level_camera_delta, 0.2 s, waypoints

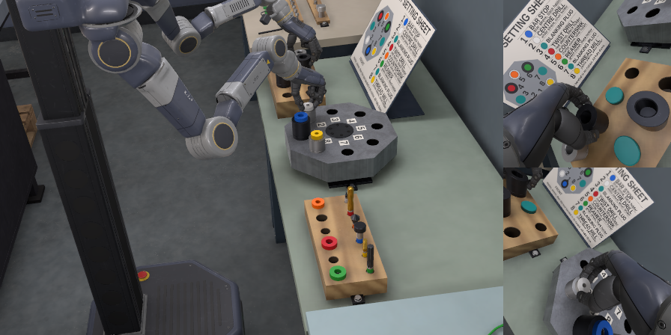R 74 907 1553, 0 100 1, 86 -1 50, 21, tips 16 29 124, 25 64 126, 7 65 125, -10 43 56, -22 42 51. L 81 941 1890, 0 100 0, -94 0 34, 40, tips 15 -19 124, 24 -75 125, 5 -74 125, -9 -40 61, -21 -40 55. Base. Camera 1820, -5 58 81, 100 9 0

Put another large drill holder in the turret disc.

R499503500499500501486t501511497i498494498m500495498r500500501l500500500 L500492500500500500485t504461487i498521495m500519493r499500497l500501499 B500500500
